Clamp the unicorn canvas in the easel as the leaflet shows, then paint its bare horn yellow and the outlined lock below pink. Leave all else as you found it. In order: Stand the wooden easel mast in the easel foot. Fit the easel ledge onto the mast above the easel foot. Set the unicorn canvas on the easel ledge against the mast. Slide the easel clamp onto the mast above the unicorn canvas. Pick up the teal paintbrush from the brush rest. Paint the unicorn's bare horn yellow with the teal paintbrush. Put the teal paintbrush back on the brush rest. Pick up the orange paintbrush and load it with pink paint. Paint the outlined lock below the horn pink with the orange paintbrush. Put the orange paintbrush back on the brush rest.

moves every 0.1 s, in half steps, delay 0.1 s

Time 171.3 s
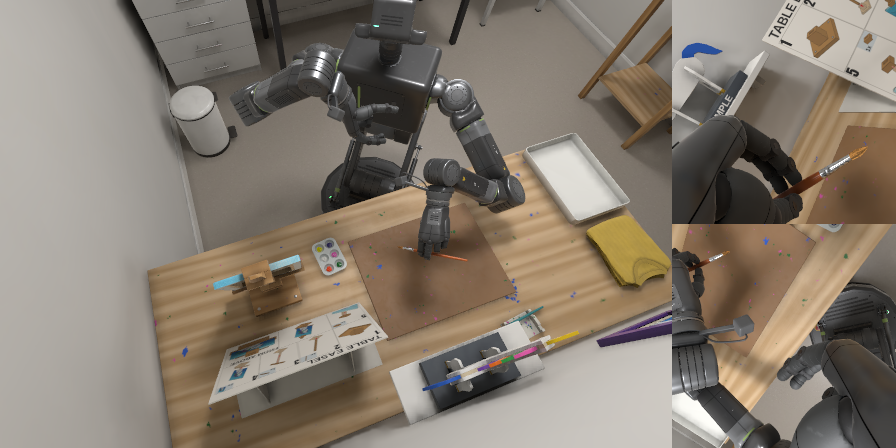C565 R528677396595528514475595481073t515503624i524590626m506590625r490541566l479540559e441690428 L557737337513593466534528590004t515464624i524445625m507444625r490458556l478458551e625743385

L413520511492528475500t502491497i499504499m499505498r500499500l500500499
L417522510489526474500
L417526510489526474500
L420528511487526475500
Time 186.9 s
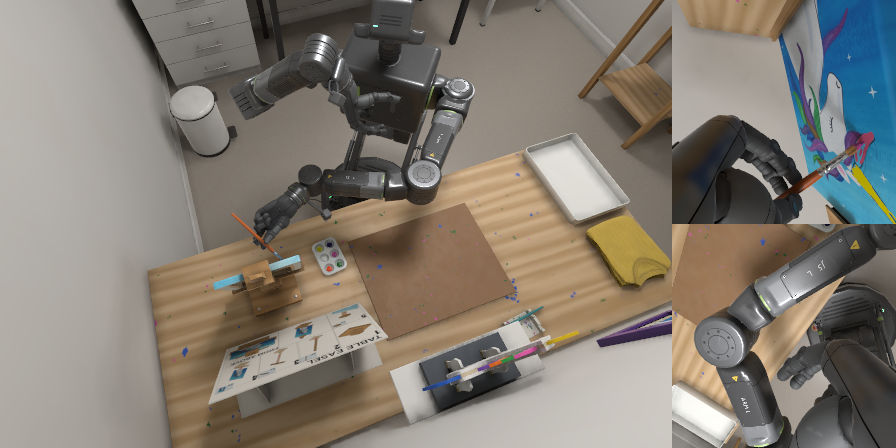C565 R528671399595530512472594482073t515503624i524590626m506590625r490541566l479540559e442685429 L451715336478453414577437514004t515464624i524444626m506445625r490457556l478458551e556713378

L495484496
L495482496t501492498i499505498
L495484496
L499482494
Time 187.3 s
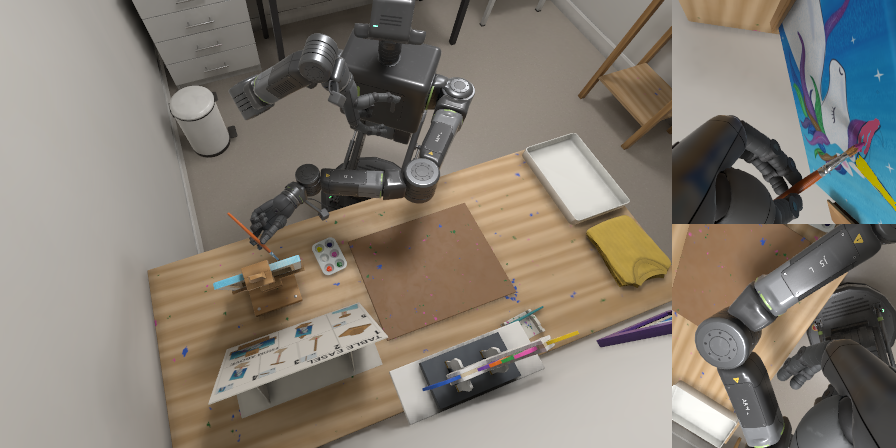C565 R529671399595530512472594482073t515503624i524590626m506590625r490541566l479540559e442685429 L450712335478453414577438514004t515464624i524445625m506445625r490457556l478458551e554712379

L500484496
L500488504
L498494513
L497494518
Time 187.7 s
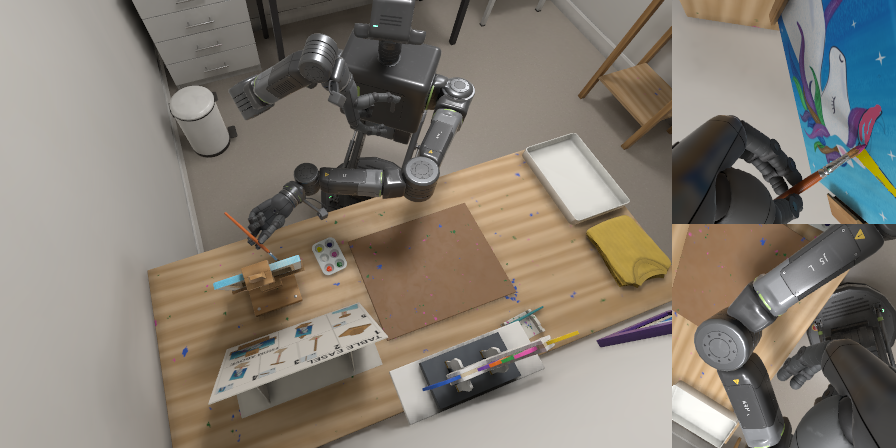C565 R529671399595530512472594482073t515503624i524590626m506590625r490541566l479540559e442685429 L449710334478453414577437514004t515464624i524445625m506445625r490457556l478458551e554711379

L496492516
hold
hold
hold
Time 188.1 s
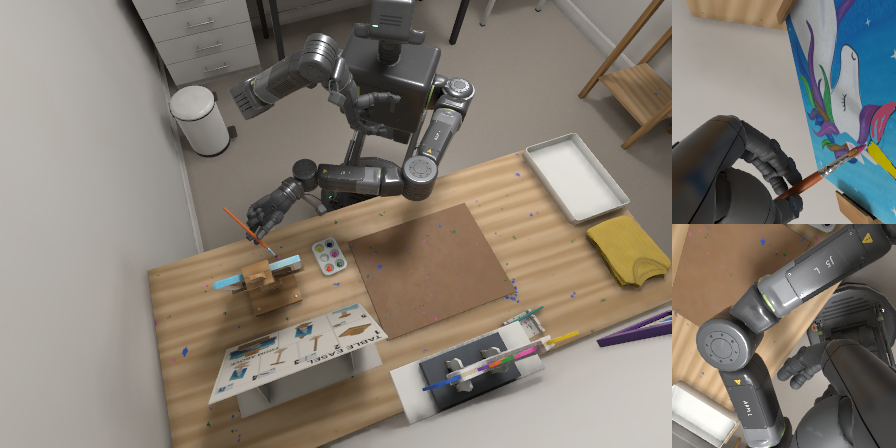C565 R528671399595530512472594482073t515503624i524590626m506590625r490541566l479540559e442685429 L448709337478453414577437514004t515464624i524445625m506445625r490457556l478458551e553710379

L509498527504498500500
L521502553512498500500e510490497
L542512566522496501500e520492490
L564524559527494502500e535502484
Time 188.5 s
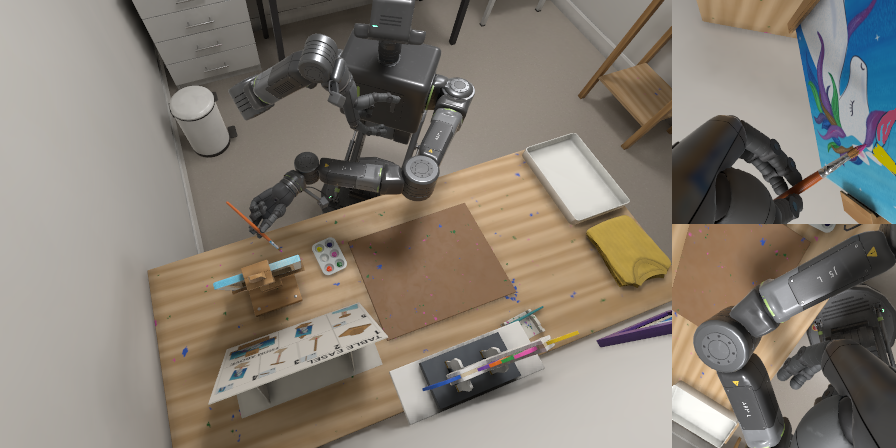C565 R528671399595530512472594482073t515503624i524590626m506590625r490541566l479540559e442685429 L451710343478458412577437511004t515464624i524445625m506445625r490457556l478458551e553709379

L578536548534494505500
L587538539536494509500
L589540528537492510500
L586540518534490514500
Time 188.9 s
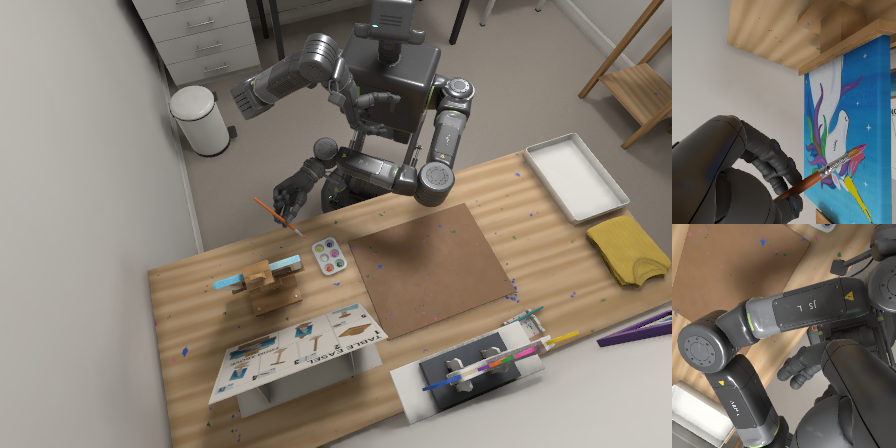C565 R529671399595530512472594482073t515503624i524590626m506590625r490541566l479540559e442685429 L466718352483479404579439500004t515464624i524445625m506445625r490457556l478458551e563712375

L580540508534488517500
L574542499533488520500
L569542493530486522500
L561542489528484523500e552538497
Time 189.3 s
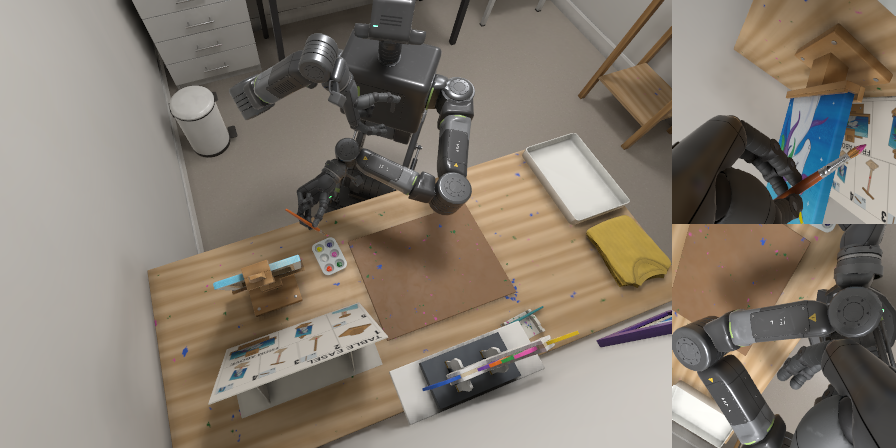C565 R529671399595530512472594482073t515503624i524590626m506590625r490541566l479540559e442685429 L482727353491500400586450492004t515464624i524445625m506445625r490457556l478458551e575719372

L551538488523482523500
L543540486523480523500
L536540485522480524500
L532538483522478524500
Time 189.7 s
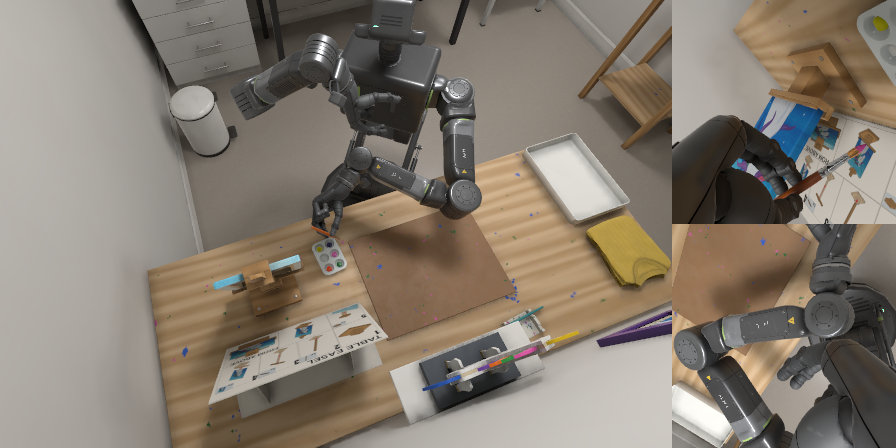C565 R529671399595530512472594482073t515503624i524590626m506590625r490541566l479540559e442685428 L493737351502517402594466496004t515464624i524445625m506445625r490457556l478458551e585727372

L526540484522476524500
L519540486521476523500
L515542486521476523500
L512542486521476523500
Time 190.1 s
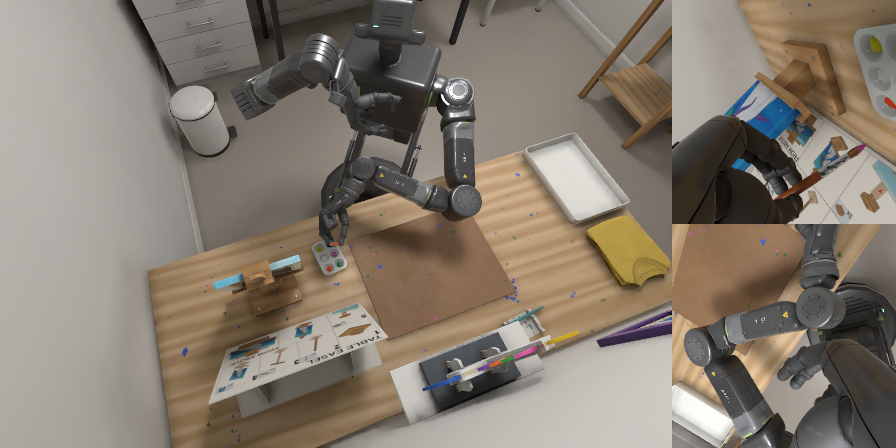C565 R529671399595530512472594482073t515503624i524590626m506590625r490541566l479540559e442685429 L498747347515535408598484510004t515464624i524445625m506445625r490457556l478458551e588738374

L506544487520476521500
L500544488520474521500
L497546490520474521500
L495544491519476519500
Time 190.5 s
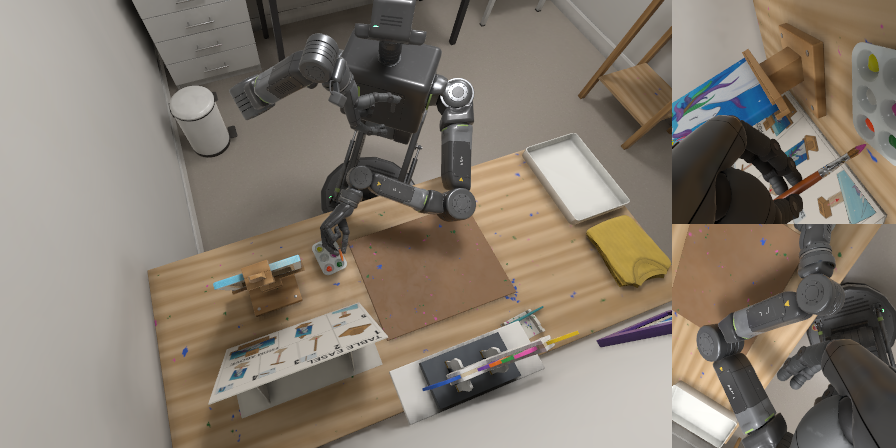C565 R529671399594530512472594482073t515503624i524590626m506590625r490541566l479540559e442685429 L499756345523549416597495524004t515464624i524445625m506445625r490457556l478458551e587744377

L495528496512484512500
L497510499
hold
hold
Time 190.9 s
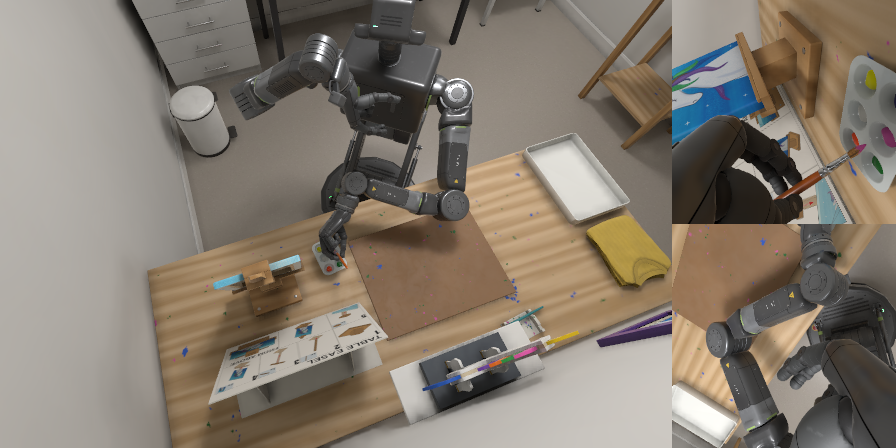C565 R529671399595530512472594482073t515503624i524590626m506590625r490541566l479540559e442685428 L499761344527557422595499533004t515464624i524445625m506445625r490457556l478458551e584748379

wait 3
L498496501
Le498492497
hold
hold
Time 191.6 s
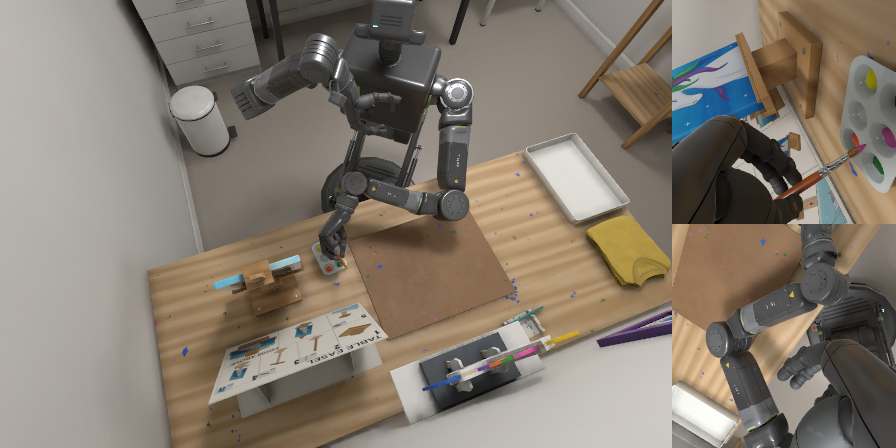C565 R529671399595530512472594482073t515503624i524590626m506590625r490541566l479540559e442685428 L498761344527557422595499532004t515464624i524445625m506445625r490457556l478458551e584748379

hold
L500514504
L499528505
L500534504
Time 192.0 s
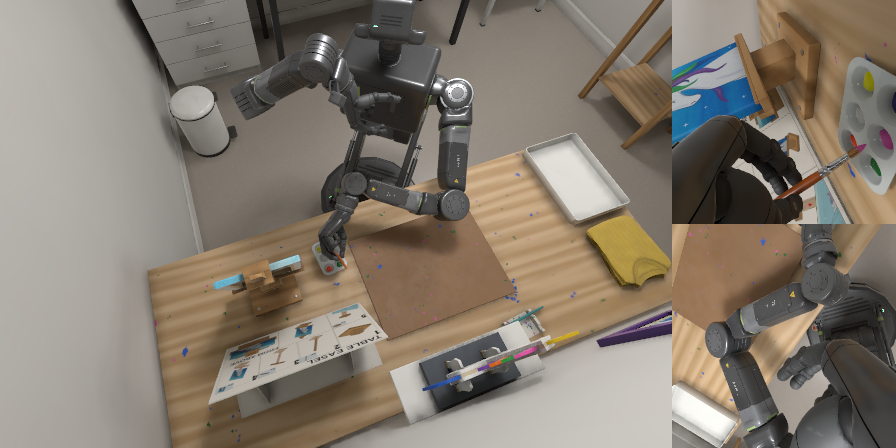C565 R529671399595530512472594482073t515503624i524590626m506590625r490541566l479540559e442685429 L498763344527557422595499532004t515464624i524445625m506445625r490457556l478458551e584748379

L501526502
L502518499
L502512496
hold
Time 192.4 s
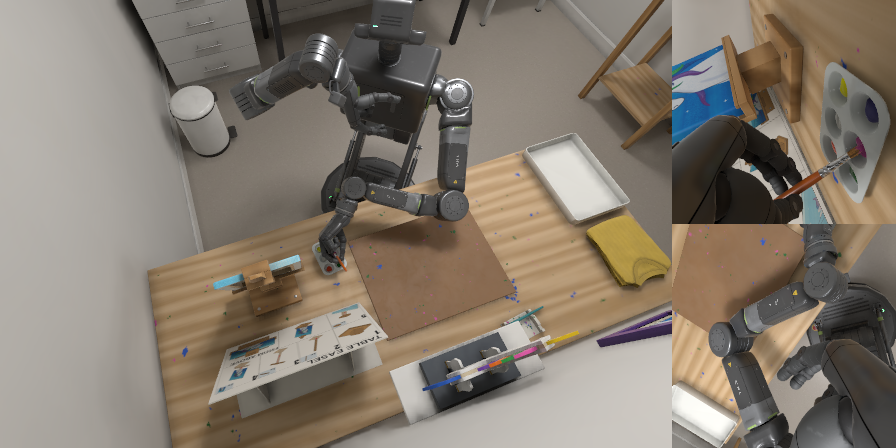C565 R529671399595530512472594482073t515503624i524590626m506590625r490541566l479540559e442685429 L498769344527557422595499532004t515464624i524445625m506445625r490457556l478458551e585751380

hold
hold
L499478503499502498500
L496458505496502498500
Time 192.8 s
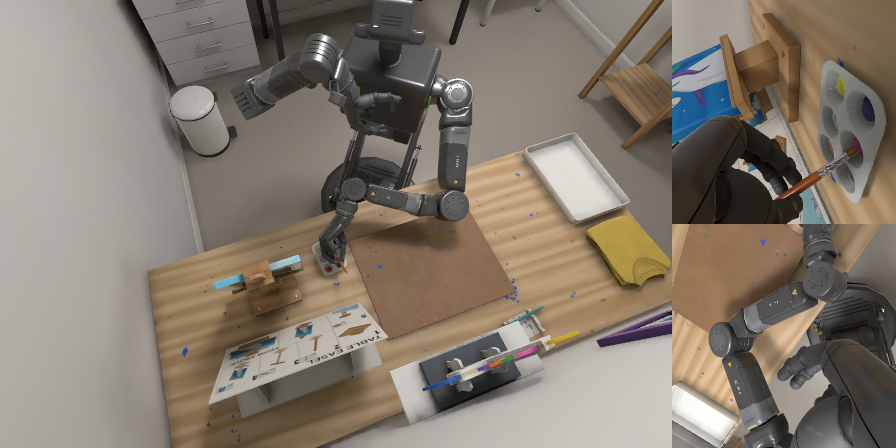C565 R529671399595530512472594482073t515503624i524590626m506590625r490541566l479540559e442685429 L498769343527557422595499532004t515464624i524445625m506445625r490457556l478458551e585751380

L486442508491504494500
L474438511487508489500
L462436514481512484500
L455438515476512480500e452454490
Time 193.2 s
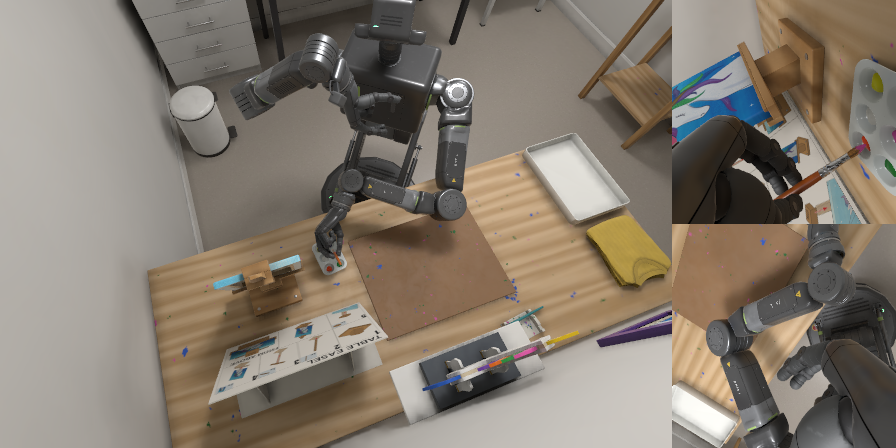C565 R529671399595530512472594482073t515503624i524590626m506590625r490541566l479540559e442685429 L495758344527550417596496528004t515464624i524445625m506445625r490457556l478458551e581747378

L450438518472514477500e446448493
L446436519472516477500
L442438521474516476500
L441440519472516477500
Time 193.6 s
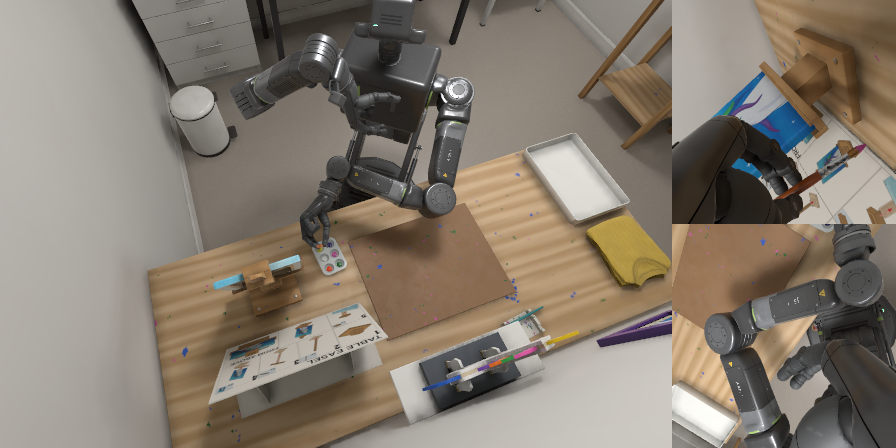C565 R529671399595530512472594482073t515503624i524590626m506590625r490541566l479540559e442685429 L484745347524529407597485520004t515464624i524445625m506445625r490457556l478458551e571737377

L443442518472516477500i499503499m499505498
L446444514472516477500
L447446513472516477500
L450450510471516475500
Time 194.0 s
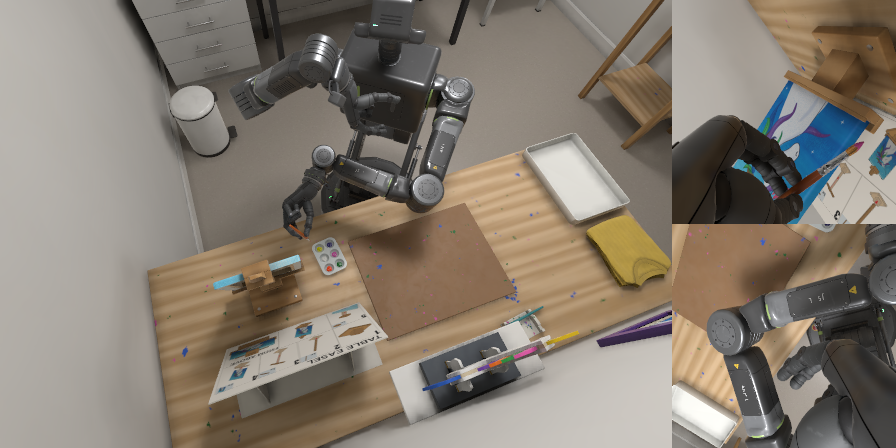C565 R529671399595530513472594482073t515503624i524590626m506590625r490541566l479540559e442685429 L472732350517507402595472514004t516464624i524444626m506445625r490457556l478458551e560728378

L453454507471516475500
L455458504472516477500
L458462500472516477500
L460464496472516477500e484460505
